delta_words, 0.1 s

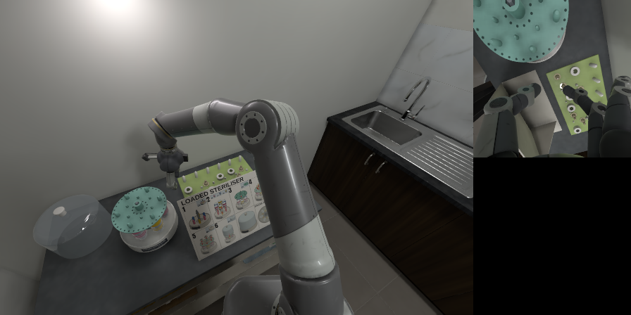R -266 649 521, -9 100 0, -6 0 100, 42, tips 0 -34 176, 30 118 163, 0 31 178, -30 125 157. Base. Camera 905, 0 70 71, 100 0 0

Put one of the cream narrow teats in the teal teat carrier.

R right 45 away 28 ccw 2 close 1t500500500i500507494m500500500r500500500 B500500500
